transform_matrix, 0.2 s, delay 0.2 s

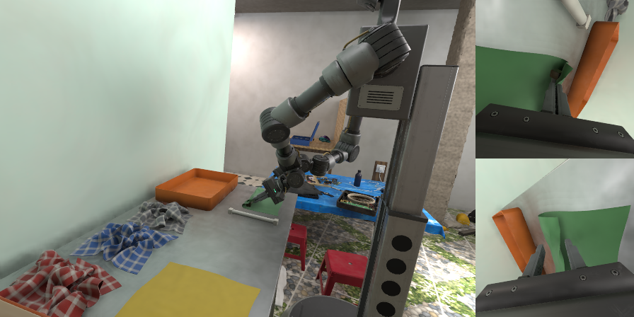R 428 -114 49, 71 5 -71, -70 -4 -71, 40. L 444 34 32, 79 4 -62, 62 5 79, 2. Base. Camera 143 1082 452, 35 -91 -21, -92 -38 8
right matrix: 0.066 -0.704 0.707 0.428 -0.998 -0.044 0.050 -0.114 -0.004 -0.709 -0.705 0.049; gripper: 0.040
left matrix: -0.062 0.615 0.786 0.444 0.998 0.046 0.043 0.034 -0.010 0.787 -0.617 0.032; gripper: 0.002
base: 0.000 0.000 0.000

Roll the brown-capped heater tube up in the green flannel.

right matrix: 0.065 -0.786 0.615 0.437 -0.998 -0.053 0.039 -0.112 0.002 -0.616 -0.788 0.053
left matrix: -0.062 0.614 0.786 0.444 0.998 0.046 0.043 0.034 -0.009 0.788 -0.616 0.032; gripper: 0.000
